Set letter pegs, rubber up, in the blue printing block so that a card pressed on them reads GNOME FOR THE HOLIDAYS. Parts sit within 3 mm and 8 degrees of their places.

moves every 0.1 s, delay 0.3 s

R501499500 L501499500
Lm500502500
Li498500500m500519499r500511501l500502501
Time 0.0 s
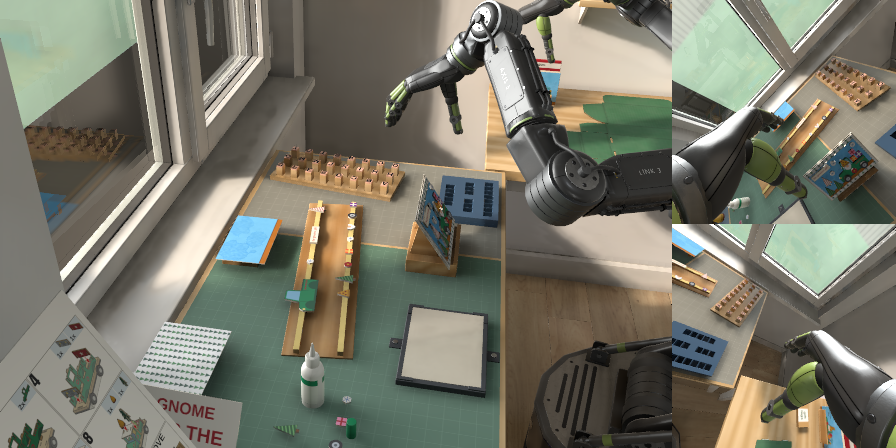C533 R607636640499600500408500539096t515488623i521606624m504606625r487607622l472604602e682618679 L543635546501600500592499461096t515512623i521394624m504394625r487393622l472396602e585627475

Li496500500m500544485r500542494l502524507
R501499499 Li495500500m501556462r502564467l506554496
Lm502543456r503553448l507562468
Li498500500m502519467r502525453l504539454
Lm501504486r501504475l502513464
Lm501501493
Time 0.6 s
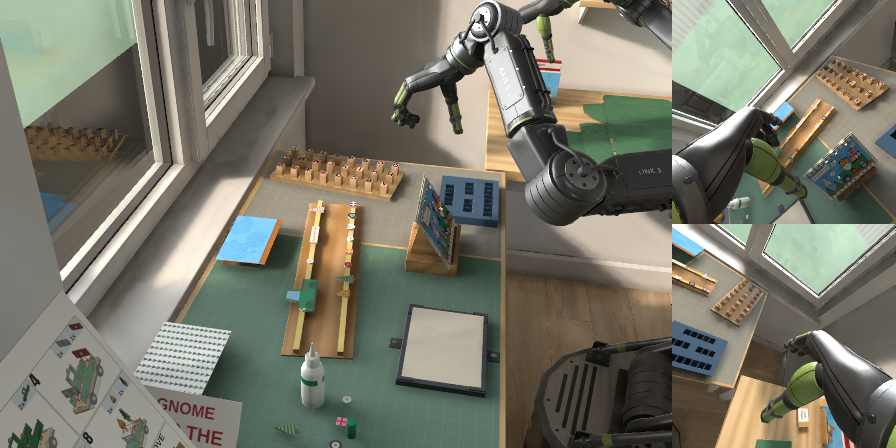C533 R607636640499600499408500539096t515488623i521606624m504606625r487607622l472604602e682618679 L543635546501600500592499461076t515512623i517395624m505446601r488448604l476435606e585627475

Lm500500496r500499497
R501496500 L501496499r500500498l501500498
R501490500e500491500 L501489499e500491500
R501482499e500482500 L501481500l500500498e500482500
R501475499e499478500 L501475500l500500498e500477501
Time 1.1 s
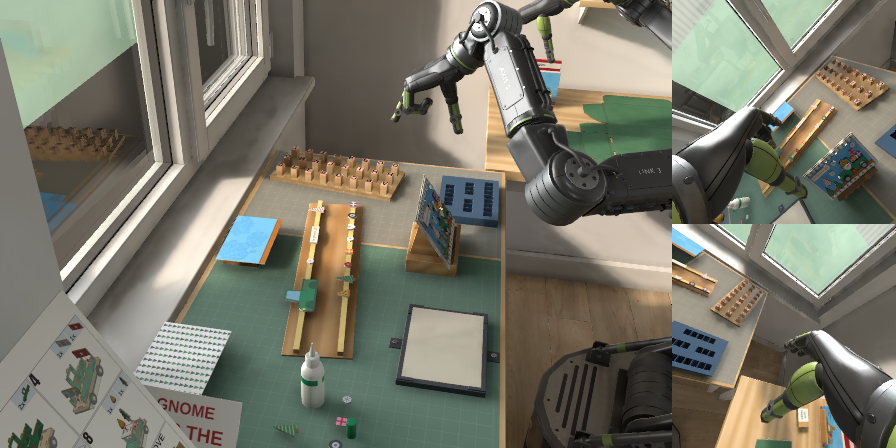C533 R607636640499600500408500539096t515488623i521606624m504606625r487607622l472604602e682618679 L543635546501600500592499461072t515512623i516395624m506456575r490460567l479461563e585627475

R501474500e499478499 L501475499e499477501
R501477500e500479500 L501477499e500480501
R501479500e500480500 L501479500l500500499e500481501
R501483500e500483501 L501483500e500483499
R501490500e501488501 L501490500e500488498
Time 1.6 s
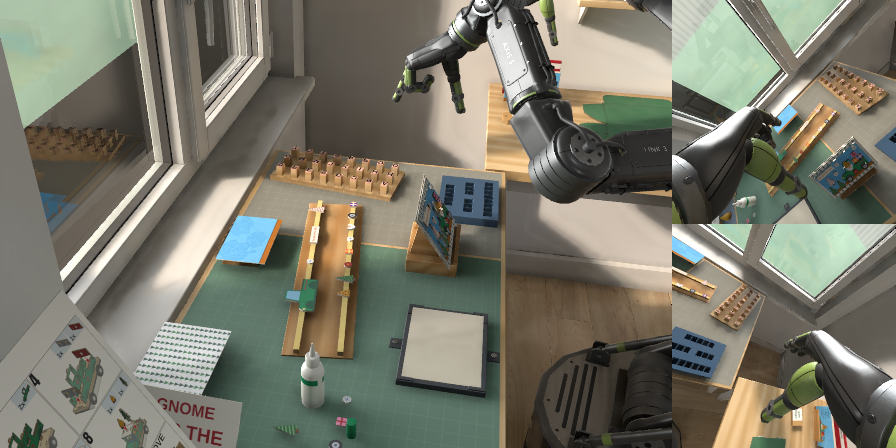C533 R607625640499600499408500539096t515488623i521606624m504606625r487607622l472604602e682609679 L542624546501600500592499461072t515512623i516395624m506456575r490460566l479461560e585618475

hold
hold
hold
hold
hold
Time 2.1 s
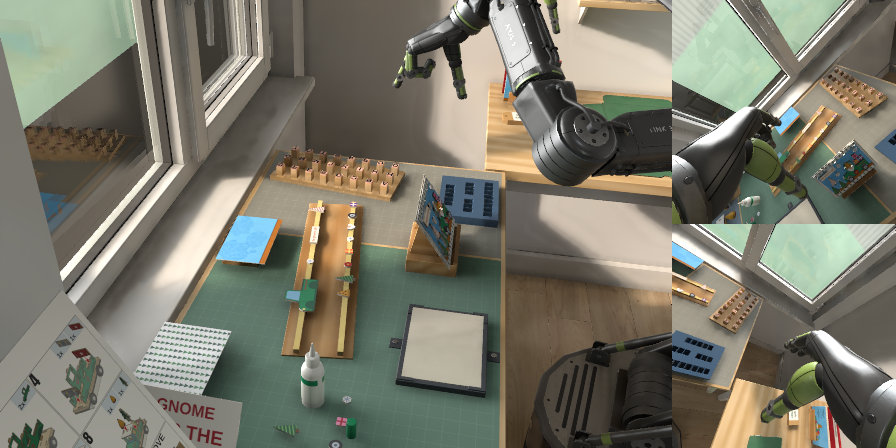C533 R607619640499600499408500539096t515488623i521606624m504606625r487607622l472604602e682601679 L542619546501600500592499461072t515512623i516395624m506456575r490460566l478461560e585610475

B502502496
B505506487
B510511475
B515516464
B520520454
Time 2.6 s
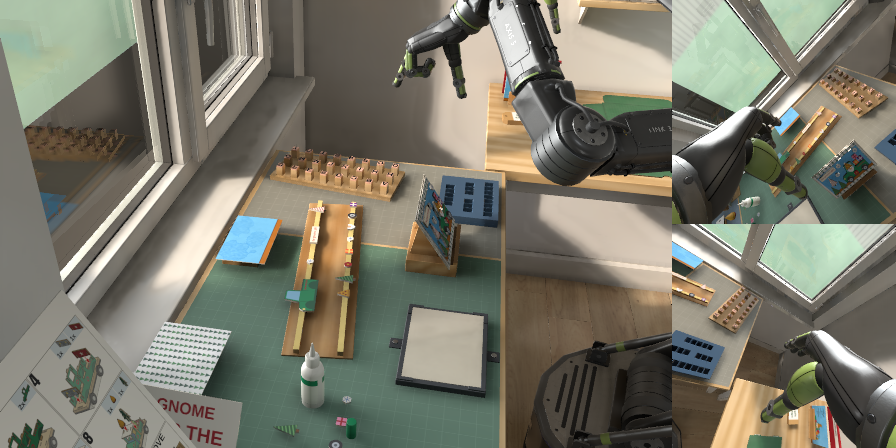C533 R608619641499600499408500540096t515488623i521606624m504606625r487607622l472604602e682602679 L542618547500600500592499460072t515512623i516395624m506456575r490460566l478461560e585610475

B523524445
B527527436
B529529431
B531530427
B533531424
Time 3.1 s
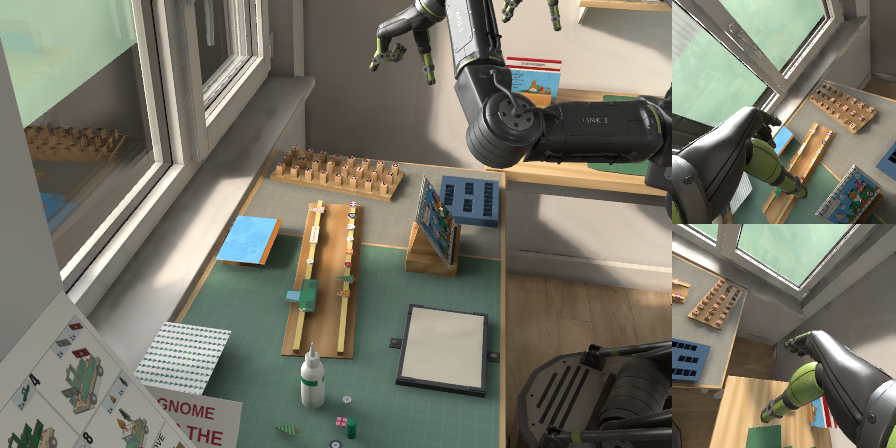C533 R610619648499600500416500555096t515488623i521606624m504606625r487607622l472604602e690602674 L530618566501600500584499445072t515512623i516395624m506456575r490460566l478461560e563610487

B533532423
B532532425
B531530427
B529528432
B526526438
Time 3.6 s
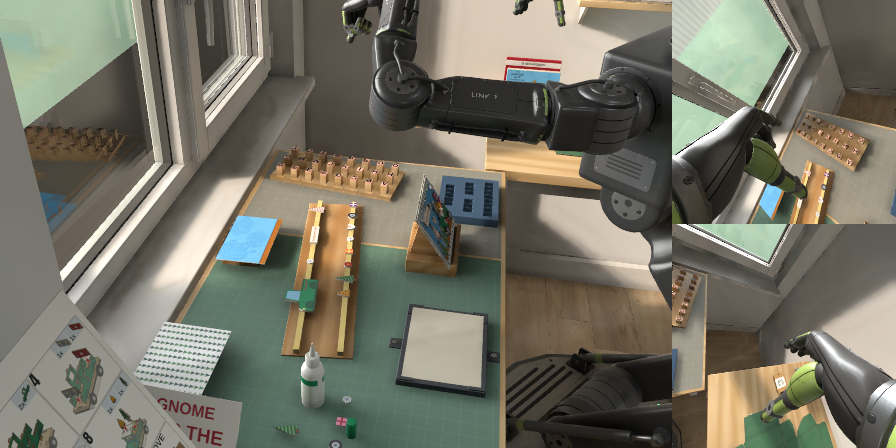C533 R618619660499600500435500576096t515488623i521606624m504606625r487607622l472604602e701602663 L517619604501600499565499424072t515512623i516395624m506456575r490460566l478461560e528610518

B523523446
B518518457
B514514467
B509510477
B504505488
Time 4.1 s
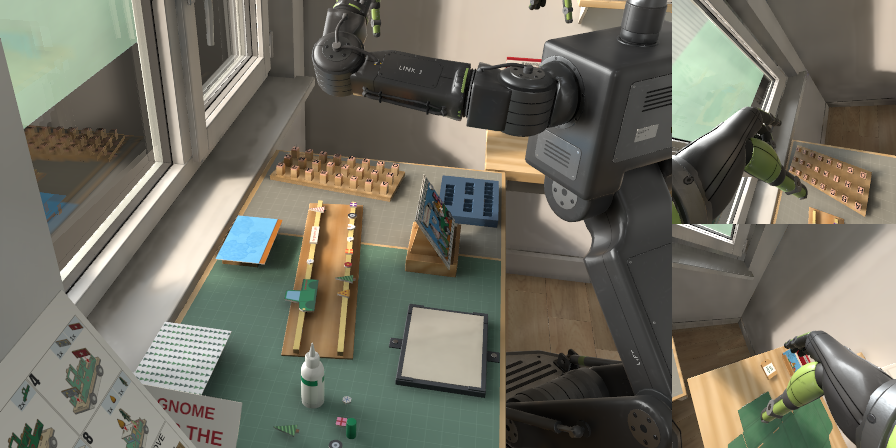C533 R626619667499600500455500589096t515488623i521606624m504606625r487607622l472604602e709602650 L516619637501600499545499411072t515512623i516395624m506456575r490460566l478461560e504610553

hold
hold
hold
L500500500
hold
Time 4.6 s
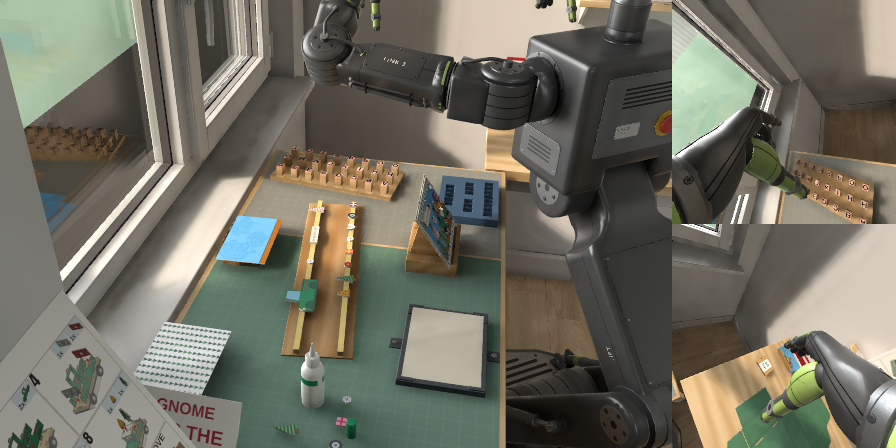C533 R629619669499600500460500592096t515488623i521606624m504606625r487607622l472604602e710602646 L517618645500600499540499408072t515512623i516395624m506456575r490460566l478461560e499610564

hold
hold
hold
L493508497500504500500t500492501i500507501
L485519495500508500500t500488501i500511501
L476530493500513500500t500488501i500513501
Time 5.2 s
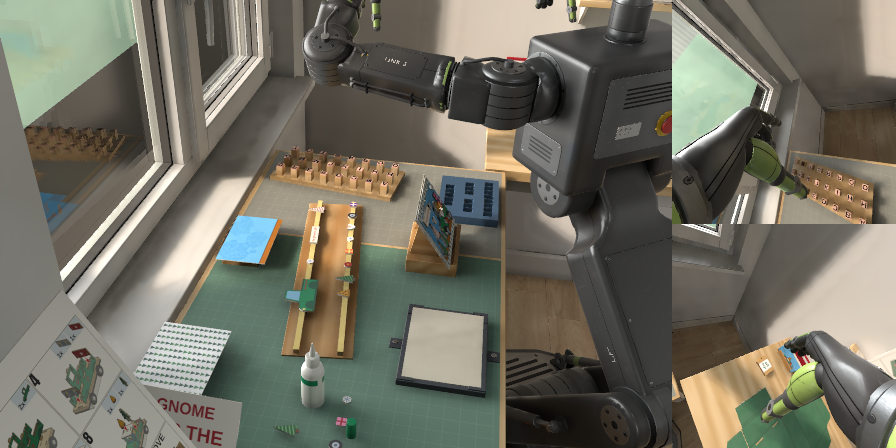C533 R629619669499600500460500592096t515488623i521606624m504606625r487607622l472604602e710602646 L517619645500600499540499408072t515512623i516395624m506456575r490460566l478461560e500610564

L470537491500517500500t500487500i500514500
L465543489501519500500t500487500i500514500
L463547489501520500500t500487500i500513500
L462548489500521500500t500487500i500513500
L463547489501521500500t500489500i500512500
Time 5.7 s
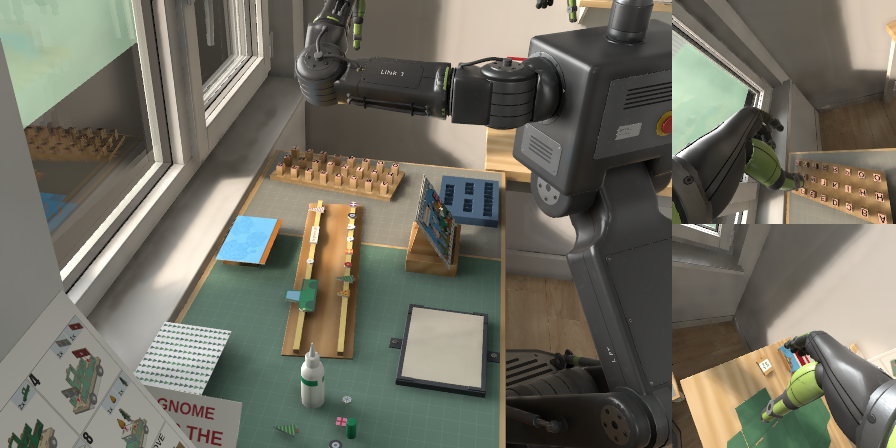C533 R629619669499600500460500592096t515488623i521606624m504606625r487607622l472604602e710602646 L507631642500600499522499402051t515499624i516409625m506456575r490460566l478461560e496618554

L463547489501521501500t500491500i500506500
L465545489500520501500t500492500i499504500
L474534492500515501500t500499500i500504500m500500499
L483523494501511501500t501488497i501517496m500500497r500499498l501499498e501504505
L493510497t500496499i500504499m500500499r500499500l501500500
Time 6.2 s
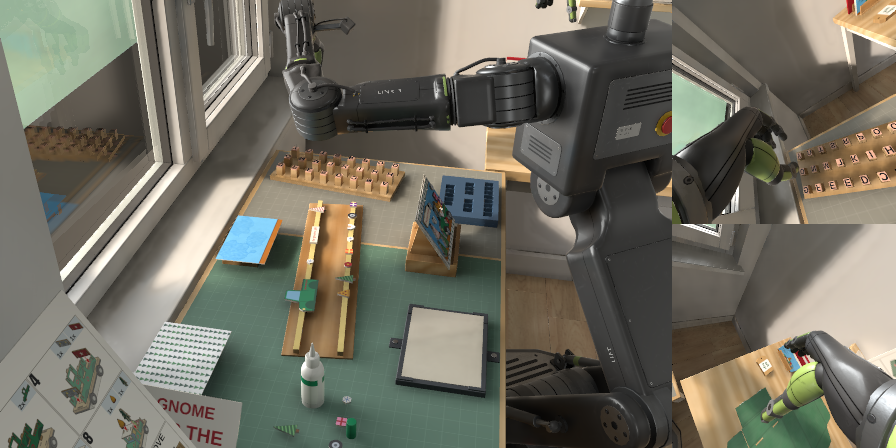C533 R629619669499600500460500592096t515488623i521606624m504606625r487607622l472604602e710602646 L487657636500600500483500401023t515480624i516428625m506456575r490460566l478461560e495628542

Lt501484497i501512497m500500498r500499498l500500498
L501498499t499504501i499492502m500500502r500500501l500500501
hold
Lt499509502
hold
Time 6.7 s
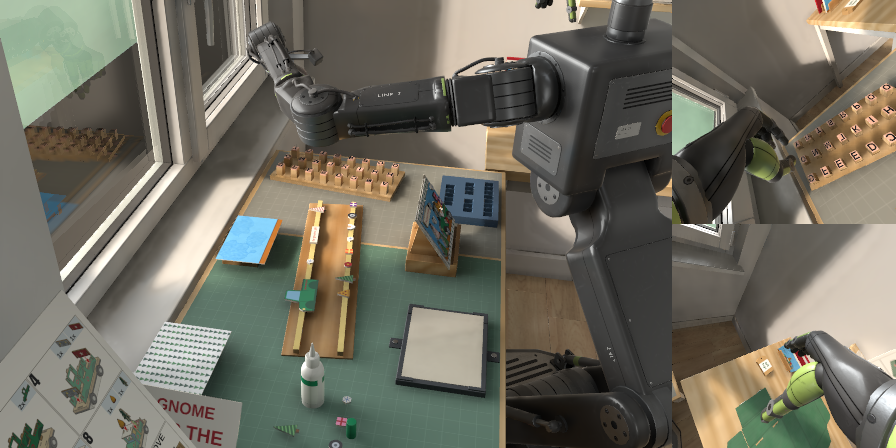C533 R629619669499600500460500592096t515488623i521606624m504606625r487607622l472604602e710602646 L478669634500600501467501406008t516470623i516438624m506456573r490459565l479461559e495631544

hold
L502497499
hold
hold
hold
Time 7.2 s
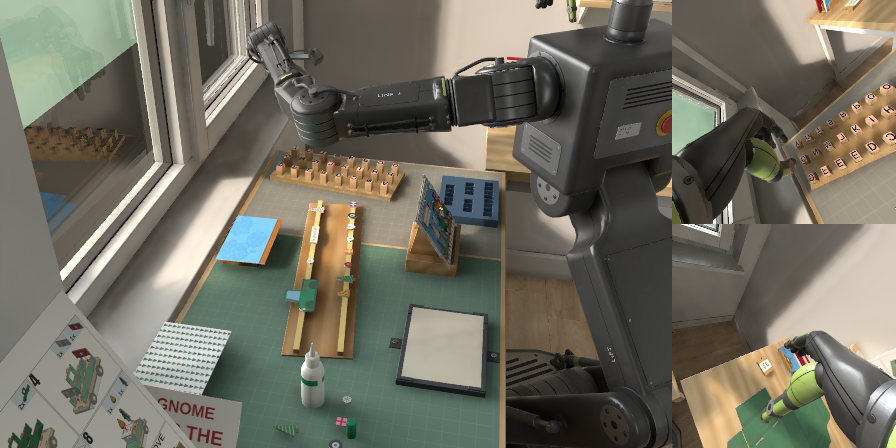C533 R629619669499600500460500592096t515488623i521606624m504606625r487607622l472604602e710602646 L478669634500600501467500406016t515476624i515432625m506456575r490460566l479461560e495631544

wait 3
L497507498
L493517495
L488528492
L485536491
L485542492
